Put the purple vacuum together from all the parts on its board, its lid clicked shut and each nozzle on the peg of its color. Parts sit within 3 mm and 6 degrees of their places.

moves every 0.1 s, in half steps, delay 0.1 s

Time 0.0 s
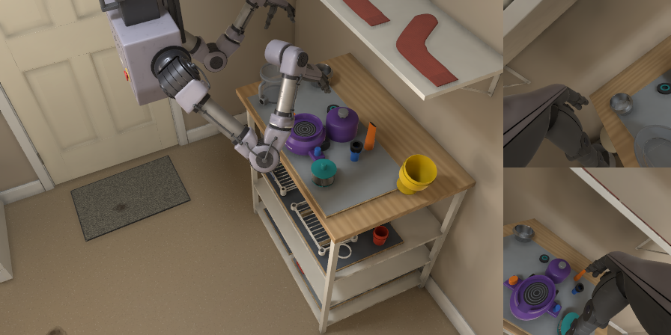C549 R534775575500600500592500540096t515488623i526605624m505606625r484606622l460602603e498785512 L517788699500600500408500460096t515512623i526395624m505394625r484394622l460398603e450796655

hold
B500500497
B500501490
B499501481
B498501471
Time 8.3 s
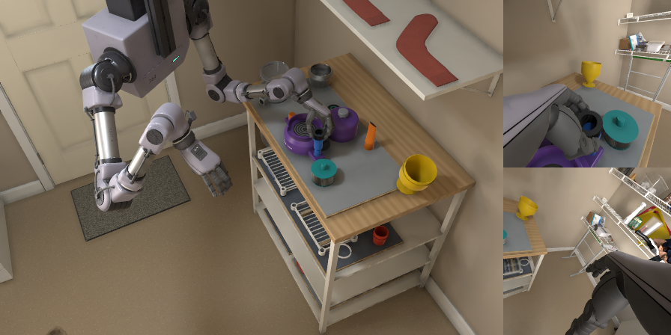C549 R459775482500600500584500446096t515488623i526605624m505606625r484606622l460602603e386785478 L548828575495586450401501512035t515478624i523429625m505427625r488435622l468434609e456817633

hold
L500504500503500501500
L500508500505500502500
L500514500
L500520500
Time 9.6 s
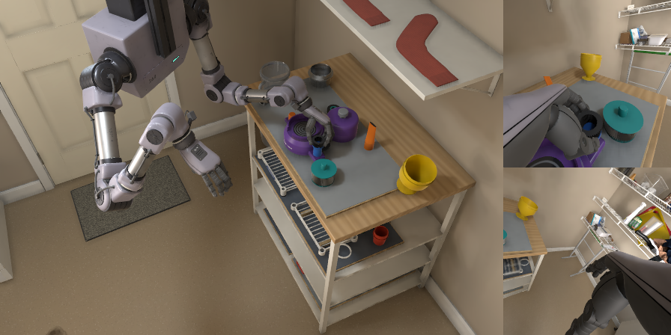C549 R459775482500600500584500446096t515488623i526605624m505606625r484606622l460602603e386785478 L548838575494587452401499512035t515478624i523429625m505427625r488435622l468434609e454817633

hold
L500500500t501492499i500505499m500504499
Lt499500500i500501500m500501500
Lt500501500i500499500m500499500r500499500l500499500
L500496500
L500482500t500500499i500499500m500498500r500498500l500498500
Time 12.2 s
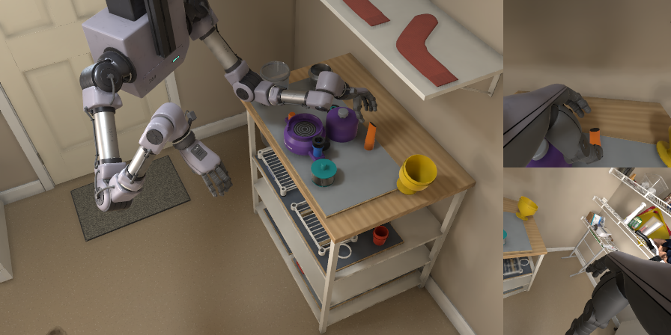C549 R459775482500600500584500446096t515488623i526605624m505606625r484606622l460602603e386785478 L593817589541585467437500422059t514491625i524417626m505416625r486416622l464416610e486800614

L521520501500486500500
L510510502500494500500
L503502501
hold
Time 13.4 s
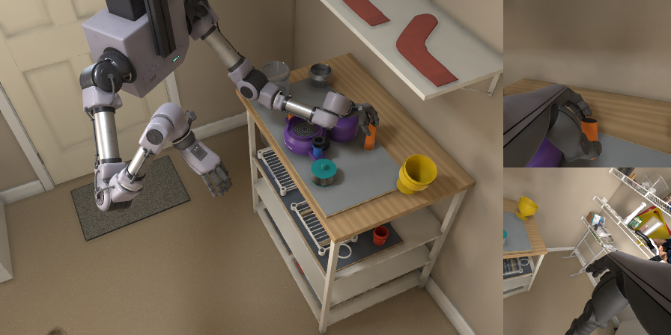C549 R459775482500600500584500446096t515488623i526605624m505606625r484606622l460602603e386785478 L599837590545585473449500414045t515484625i523425626m505425625r487424622l466423610e489797612

Lt500495500i499506500m500505500r500505500l501504500
Lt500495500i499506500m500505500r500505500l501504500
Lt500495500i499506500m500505500r500505500l501504500
Lt500495500i499506500m500505500r500505500l501504500
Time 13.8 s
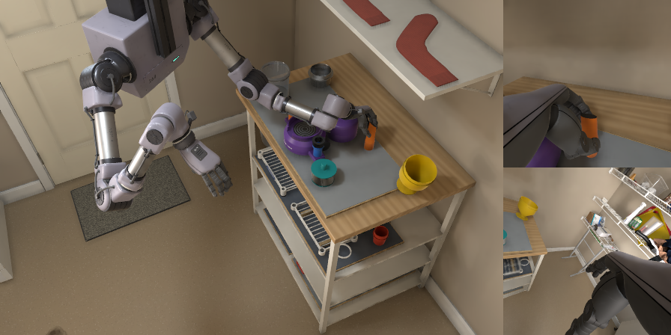C549 R459775482500600500584500446096t515488623i526605624m505606625r484606622l460602603e386785478 L600839590546585473449500414033t515479625i522432626m505431626r487430622l467428610e489797612

Lt500495500i499506500m500505500r500505500l501505500
Lt500495500i499506500m500506500r500505500l501505500
Lt500495500i499506500m500506500r500505500l501505500
Lt500494500i499507500m500506500r500505500l501506500
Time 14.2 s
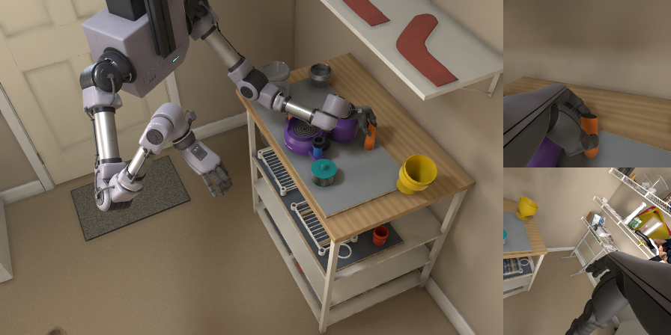C549 R459775482500600500584500446096t515488623i526605624m505606625r484606622l460602603e386785478 L599839590546585473449500414020t515473625i522440626m505438626r488436622l468434610e489797612

Lt500494500i499507500m500506500r500506500l501506500
Lt500494500i499507500m500506500r500506500l501506500
Lt500494500m500506500r501506500l501506500
Lt500497499i500504499m500501499r501506500l501507500
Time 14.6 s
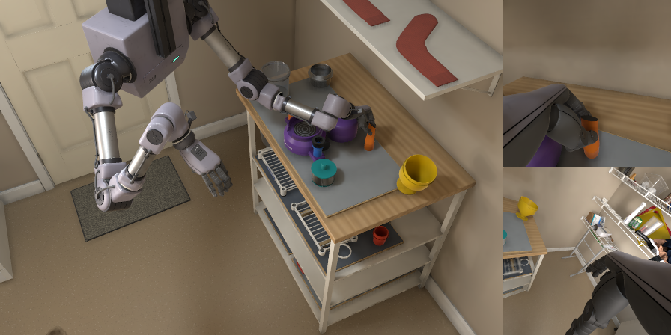C549 R459775482500600500584500446096t515488623i526605624m505606625r484606622l460602603e386785478 L600839590546585473449500414008t515468625i521446627m505444626r488443622l470441610e489797612

Lt501489496i499507497m500502498r501508500l502508500
Lt502481493i499511495m500504497
Lt503476491i499513494m500506497
Lt503478492
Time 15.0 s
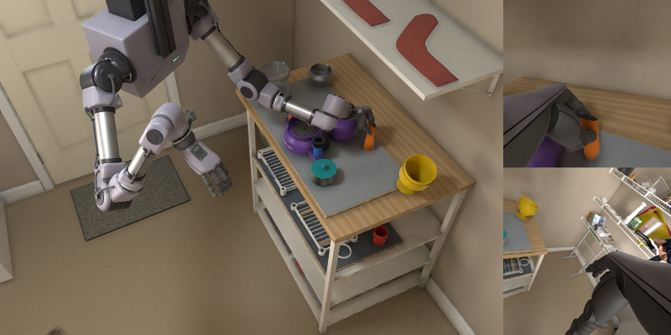C549 R459775482500600500584500446096t515488623i526605624m505606625r484606622l460602603e386785478 L599839590546585473449500414006t515466624i521447626m505444626r489452622l471450610e489797612

Li499514494m500507497l500501499
L500498500
L498482501
L495462503500502500500
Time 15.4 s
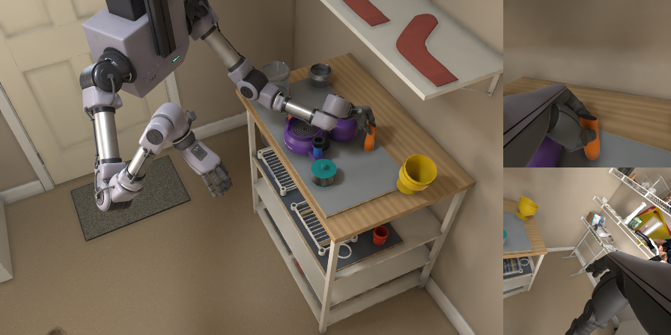C549 R459775482500600500584500446096t515488623i526605624m505606625r484606622l460602603e386785478 L599838590545585473449500414005t515466624i521447626m505444626r489452622l472451609e489797612

L487438506500510500500
L478422511500516500500
L468408516500516500500
L460410519500510500500
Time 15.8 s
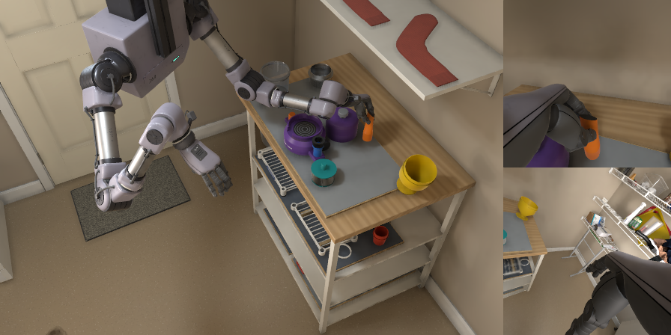C549 R459775482500600500584500446096t515488623i526605624m505606625r484606622l460602603e386785478 L597826592544585470443500418005t515466624i521447626m505444626r489452622l472451609e486800615

L452414524500502500500
L443418528498492501500
L441432534501486502500
L445450538501486502500
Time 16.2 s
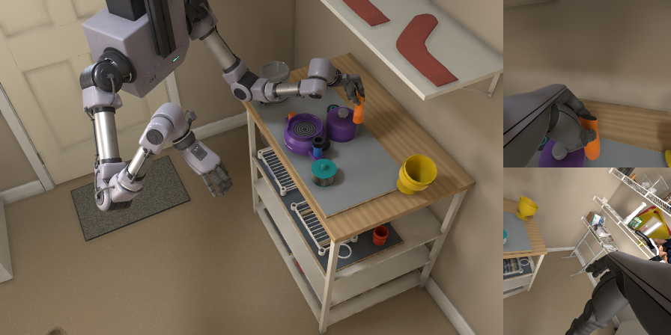C549 R459775482500600500584500446096t515488623i526605624m505606625r484606622l460602603e386785478 L584805598544584469443500418005t515466624i521447626m505444626r489452622l472451609e482804618

L458470536500488500500
L473486531500492500500
L490498516
L498500505
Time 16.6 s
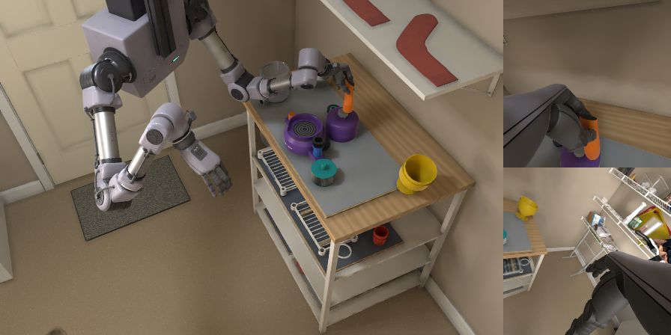C549 R459775482500600500584500446096t515488623i526605624m505606625r484606622l460602603e386785478 L576799605546585473449500414005t515466624i521447626m505444626r489452622l472451609e479806621

hold
hold
B499497502
B495490507
B490479513
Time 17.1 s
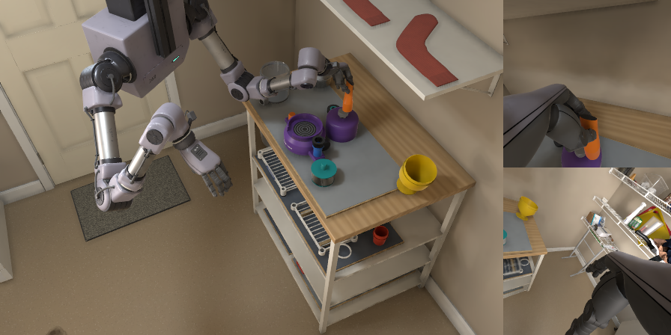C549 R459775482500600500584500446096t515488623i526605624m505606625r484606622l460602603e386785477 L576799605546585473449500414005t515466624i521447626m505444626r489452622l472451609e479806621

B485467520
B481458527
B479451531
B476444535
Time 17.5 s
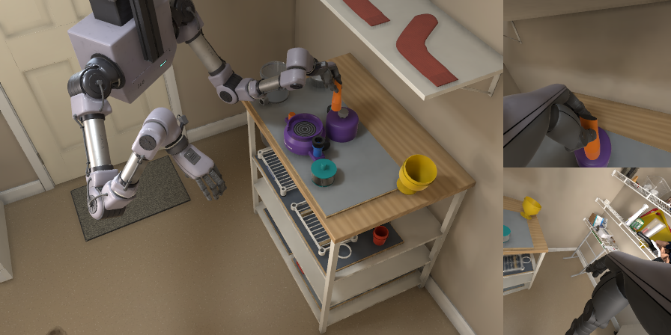C549 R453775478500600500587500451096t515488623i526605624m505606625r484606622l460602603e381785469 L564799607547585475454500411005t515466624i521447626m505444626r489452622l472451609e466806618

B475442537
B475441537
B476443536
B477447534
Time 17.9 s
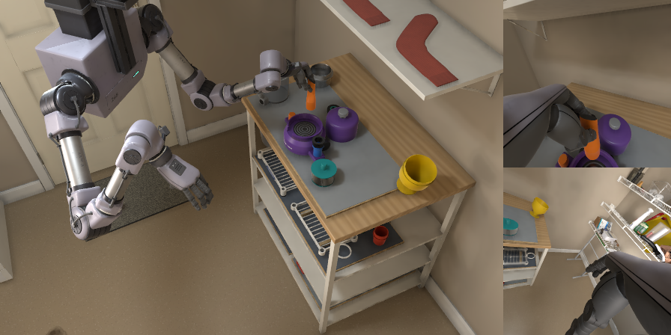C549 R444775469500600500592500461096t515488623i526605624m505606625r484606622l460602603e373785452 L539800610549585481464500407005t515466624i521447626m505444626r489452622l472451609e441806609

B480454530
B483462524
Lt504479492m500508496 B487471518
B492482512
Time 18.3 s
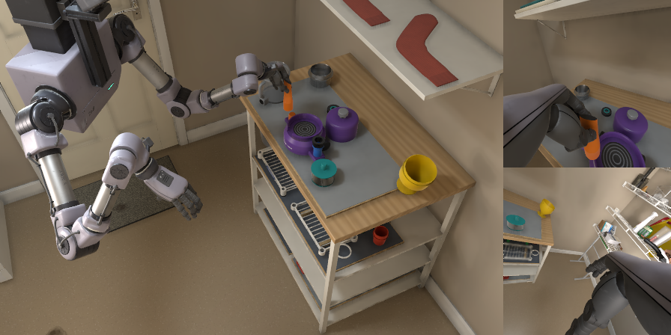C549 R437775460500600500595500469096t515488623i526605624m505606625r484606622l460602603e368785437 L519799610551585485473500404005t515466624i521447626m505444626r489452622l472451609e421806600

B497493505
hold
hold
hold
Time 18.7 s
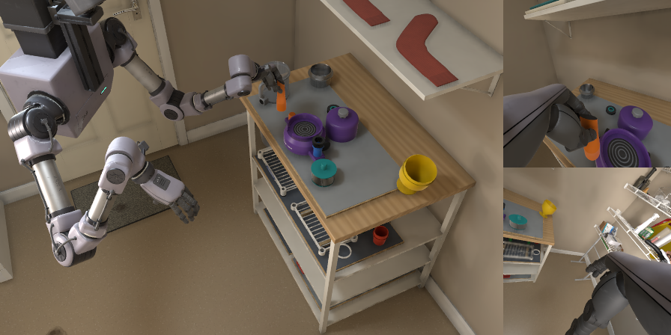C549 R436775458500600500596500472096t515488623i526605624m505606625r484606622l460602603e367785434 L514799609552585487475500403005t515466624i521446626m505444625r489452622l472451609e416806598

hold
hold
L508500512500496500500
L518504523501490502500
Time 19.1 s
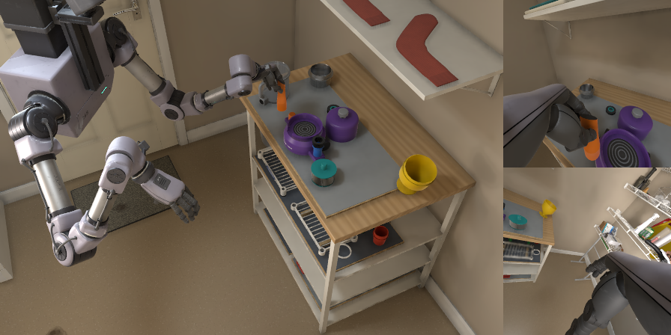C549 R436775458500600500596500471096t515488623i526605624m505606625r484606622l460602603e367785434 L514799609551585487475500403005t515466624i521446626m505444625r489452622l472451609e417806598

L528512535501486502500
L536526542503482501500
L537544549504478503500
L535556545504474503500
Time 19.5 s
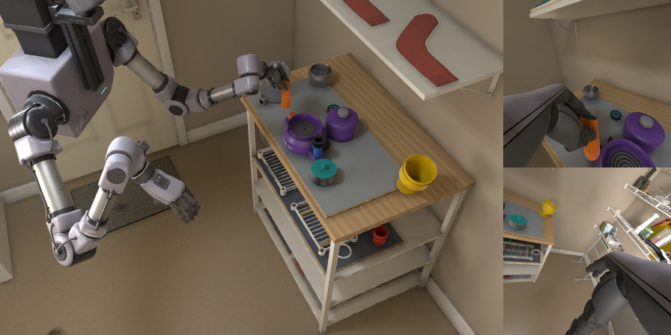C549 R436775458500600500596500471096t515488623i526605624m505606625r484606622l460602603e367785434 L520803617552585493485501401005t515466624i521446626m505444625r489452622l472451609e421803602

L525560532503476501500
L512558516501480502500
L504550507501484502500
L502532504
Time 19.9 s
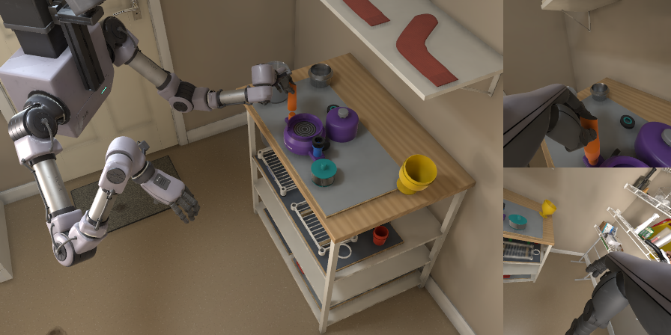C549 R436775458500600500596500471096t515488623i526605624m505606625r484606622l460602603e367785434 L526815624550586503502502400005t515466624i521446626m505444625r489452622l472451609e425801603

L501514502500498500500
L498506501
hold
hold
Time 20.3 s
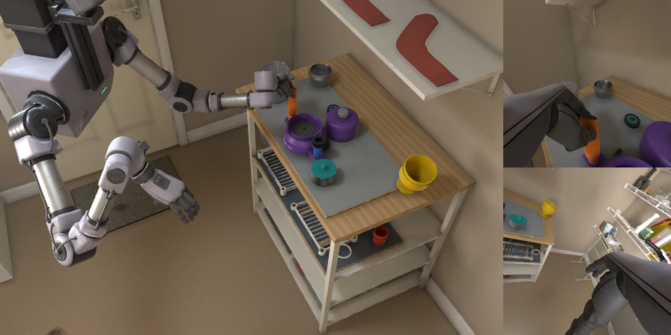C549 R436775458500600500596500471096t515488623i526605624m505606625r484606622l460602603e367785434 L526820625550587505506503400005t515466624i521446626m505444625r489452622l472451609e425801602

L501504497502500499500
L501510497504500498500
L499516498
L500520500
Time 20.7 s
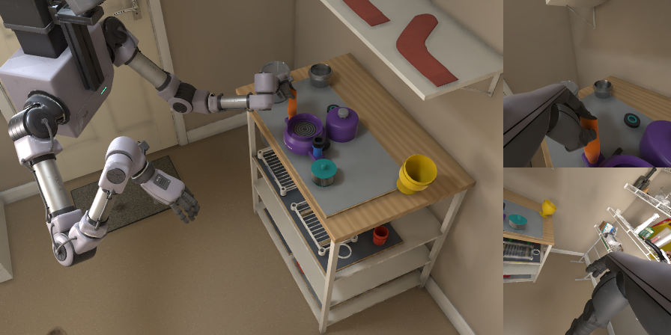C549 R436775458500600500596500471096t515488623i526605624m505606625r484606622l460602603e367785434 L526821625550586506506504400005t515466624i521446626m505444625r489452622l472451609e424801601

L500524500
L500526500
L500524500
L500520500
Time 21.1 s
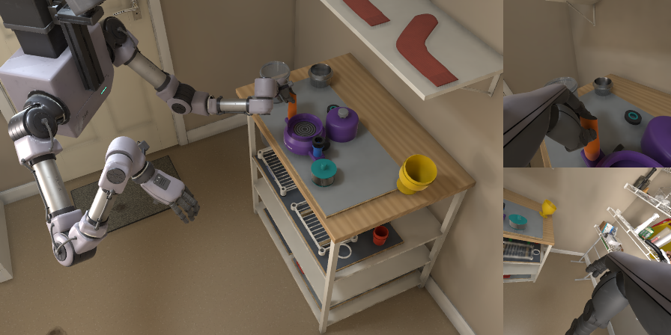C549 R436775458500600500596500471096t515488623i526605624m505606625r484606622l460602603e367785434 L526827625550586506506504400005t515466624i521446626m505444625r489452622l472451609e423802601

L500516500
L500512500
L500508500
L500502500
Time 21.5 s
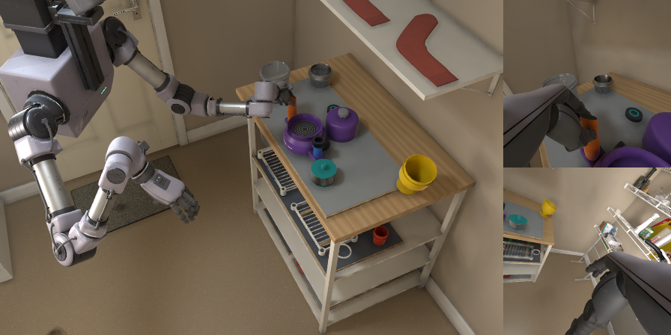C549 R436775458500600500596500471096t515488623i526605624m505606625r484606622l460602603e367785434 L526830625550586506506504400005t515465624i521446626m505444625r489452622l472451609e423802601

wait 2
L500500500t502490497i499508497m500504498
Lt499500500i500501500m500501500
Lt500501500i500499500m500499500r500499500l500499500
L500496500
L500482500t500500499i500499500m500499500r500498500l500498500
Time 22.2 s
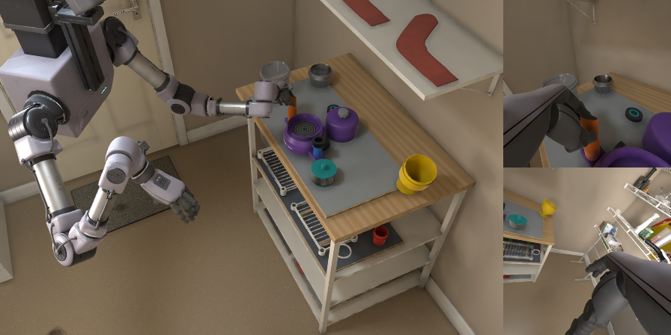C549 R436775458500600500596500471096t515488623i526605624m505606625r484606622l460602603e367785434 L526830625550586506506504400009t515468624i521445626m505443626r489452622l471451609e423802601

L500464500t500501500i500499500m500499500r500498500l500498500
L501442502t500504500i501494500m500495500r500495500l499495500
L498430505499498498500t500507500i501489499m500492499r499490500l498489501
L486442531496490500500t500509500i501488499m500489500r498481501l497486501
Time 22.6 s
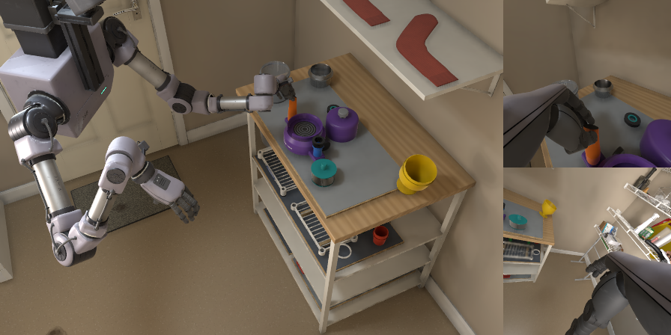C549 R436775458500600500596500471096t515488623i526605624m505606625r484606622l460602603e367785434 L526822625550586506506504400012t515469624i521443626m505441626r489449622l471448609e424801602

L472462561491480500500t500510500i501488499m500489500r498480500l497484500
L463480583488476499500t500506500r499487499
L456494593488476499500t500502500l498492500
L455500594487476500500t500499500r500499500
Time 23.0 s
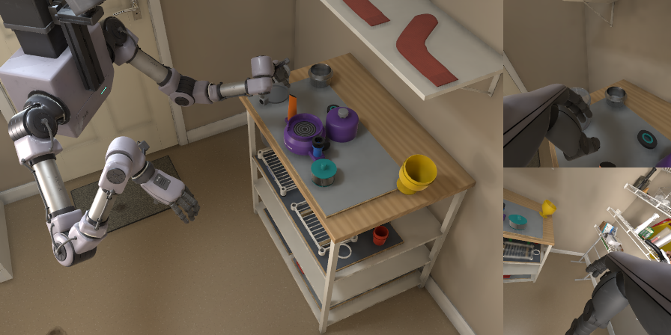C549 R436775458500600500596500472096t515488623i526605624m505606625r484606622l460602603e367785434 L520813639550586507520497402037t515480624i523428625m505428625r487428622l467430609e425800611

L454498592487476500500
L455498594486478498500
L455500594486478498500
L455502595487478500500
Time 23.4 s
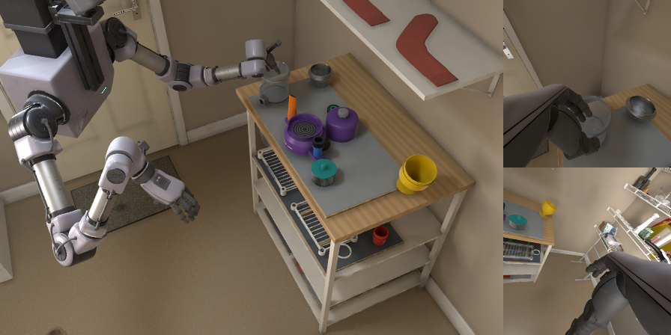C549 R436775458500600500596500471096t515488623i526605624m505606625r484606622l460602603e367785434 L510813659550586507537486408036t515479624i523427625m505428625r487427622l466427610e420799630

L460506591487478500500
L466516586487480500500
L474522579487484500500
L487526555491490500500
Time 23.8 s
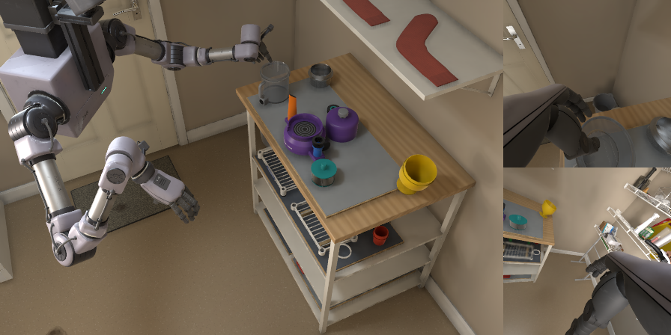C549 R436775458500600500596500472096t515488623i526605624m505606625r484606622l460602603e367785434 L502815676550586506549478416036t515479624i523427625m505428625r487427622l466427610e412791652

L498524532493496499500
L502516513496498500500
hold
hold
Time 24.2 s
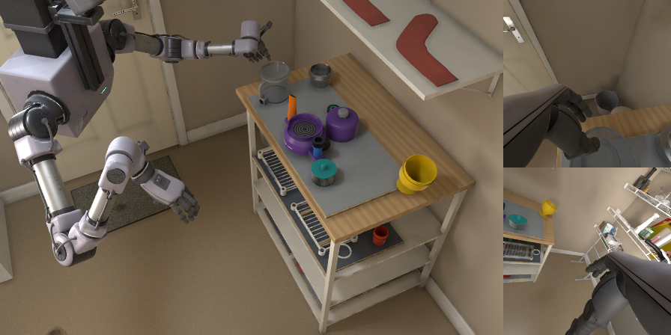C549 R436775458500600500596500471096t515488623i526605624m505606625r484606622l460602603e367785434 L501819685550587504553473420036t515479624i523427625m505427625r487427622l466427610e410787658

L499516498t500498500m500502500r500502500l500501500
L500532500t500495500i500504500m500505500r500505500l501504500
L500544500m500505500r500505500
L500550500t500496500i500504500m500505500r500505500l501504500
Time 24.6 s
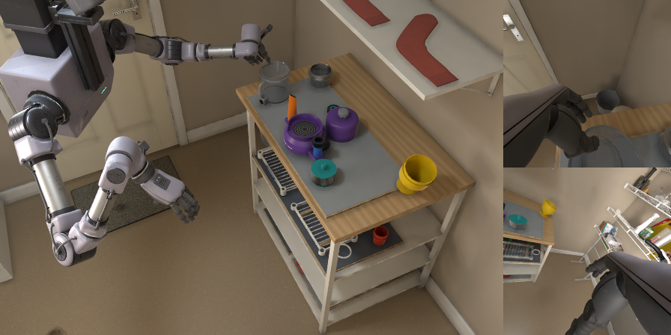C549 R436775458500600500596500471096t515488623i526605624m505606625r484606622l460602603e367785434 L501824685550587504553473420031t515476624i523429625m505431625r487430622l467429610e410789657

L500544500t500496500i500504500m500505500r500505500l501505500
L498532501i500504500m500505500r500505500l501505500
L500516500t500496500i500504500m500505500r500505500l501506500
Lt500496500i500504500m500505500r500505500l501506500
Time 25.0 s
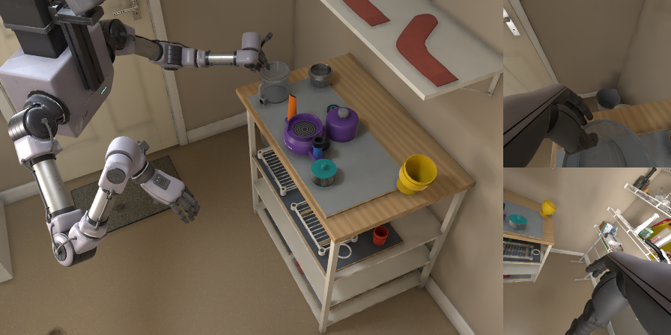C549 R436775458500600500596500471096t515488623i526605624m505606625r484606622l460602603e367785434 L501832685550587504553473420021t515471624i522434625m505437625r488437622l468435610e409792653

Lt500496500i500504500m500505500r500506500l501506500
Lt500496500i500504500m500506500r501506500l501506500
Lt500496500i500504500m500506500r501506500l501506500
Lt500496500i500504500m500506499r501506500l501506500
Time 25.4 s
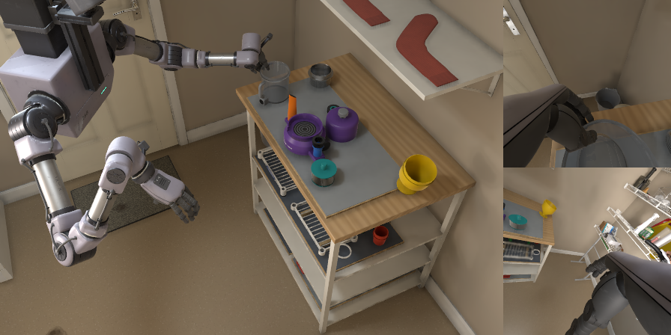C549 R436775458500600500596500471096t515488623i526605624m505606625r484606622l460602603e367785434 L501832685550587504553473420010t515466624i522439625m505444626r488444622l470442610e409793653

Lt500496500i500504500m500505499
Lt500496500i500504500m500500499
Li500504500m500499500
Lt500501500i500505500
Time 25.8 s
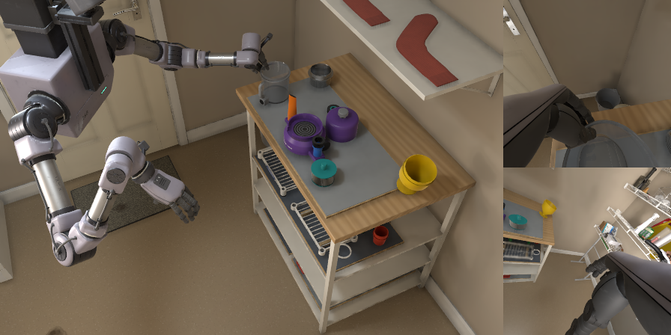C549 R436775458500600500596500471096t515488623i526605624m505606625r484606622l460602603e367785434 L501832685550587504553473420003t515463625i521444625m505446625r489449622l471447610e409793653

Li500505500
Lt501488496i500505498m500503499r500502500l500502500
L500496500t502477491i499508495m500506497
L502480499500502500500t502480493i500506496m500504498
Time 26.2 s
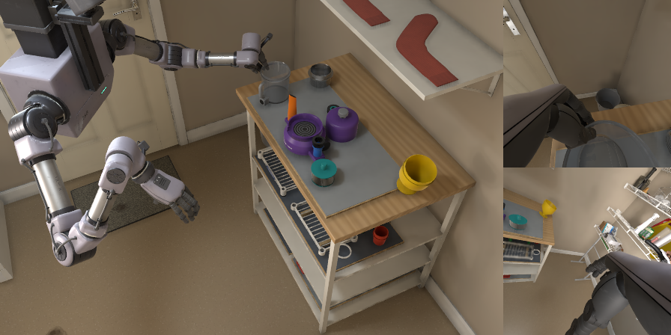C549 R436775458500600500596500471096t515488623i526605624m505606625r484606622l460602603e367785434 L501832685550587504553473420000t515462624i521446626m505447625r489450622l471448610e409793653

L507458501500504500500t502481493i499510496m500505497
L520434504500508500500t503479491i499511495m500508496r500504498
L532414502500514500500t504477490i499512495m500510495
L540400500499518498500t505474487i499513494m500511494r500505497
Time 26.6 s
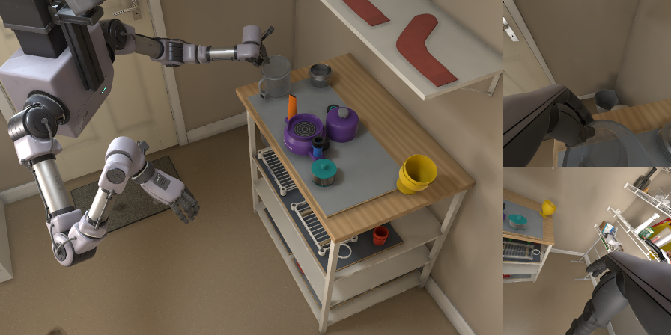C549 R435775458500600500596500471096t515488623i526605624m505606625r484606622l460602603e367785434 L503822685549587502549474417000t514460624i521447624m505445626r489449622l471449610e411790655

L545398500499520498500t505473487i499513494r500505497
L546398498500520500500
L547402492500518500500i499514494m500511495
L548410479499518498500
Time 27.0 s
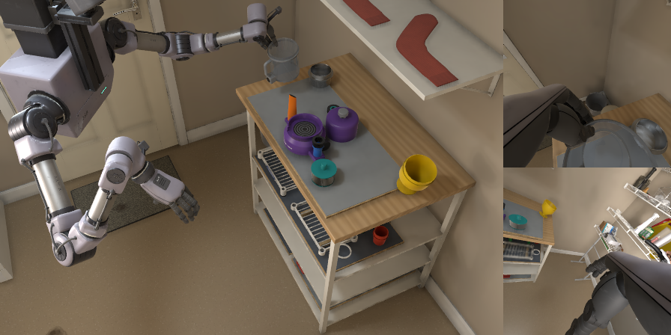C549 R436775458500600500596500471096t515488623i526605624m505606625r484606622l460602603e367785434 L513800684549587495537474411000t514459623i521447624m505445625r489451621l471449610e420782655

L550416460499516498500
L551430440500512500500
L552446423500510500500
L548464412499508498500
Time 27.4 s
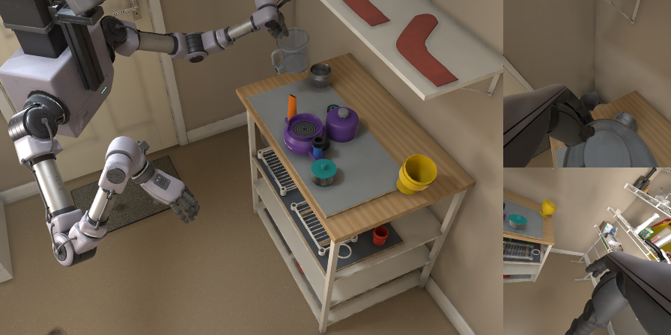C549 R436775458500600500596500471096t515488623i526605624m505606625r484606622l460602603e367785434 L524784674548587489527474407000t514459623i521447625m505445625r489451621l471449610e435776644

L543478406
L539492398m500511494r500503499
L536500396
L534506397
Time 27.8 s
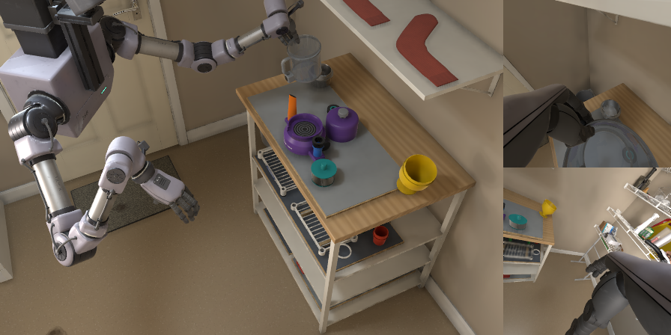C549 R436775458500600500596500471096t515488623i526605624m505606625r484606622l460602603e367785434 L533780653549587488524474407000t514459623i521447625m505445625r489451621l471449610e445773625

L532508397
L526514398
L521524396498500501500
L507542405498502501500
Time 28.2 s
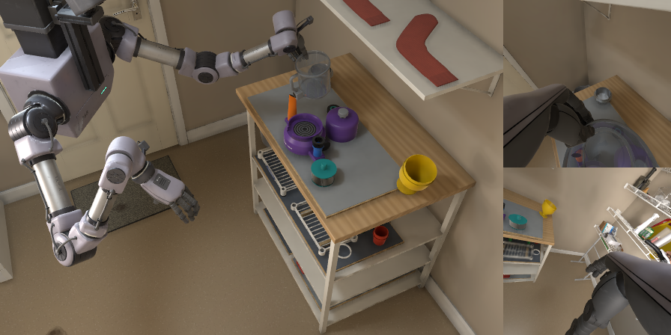C549 R436775458500600500596500471096t515488623i526605624m505606625r484606622l460602603e367785434 L538782633549587488524474407000t514459624i521447625m505445625r489451621l471449610e449772607

L492558419497504499500
L472572447497506499500
L464572471497508499500
L472558489500506500500
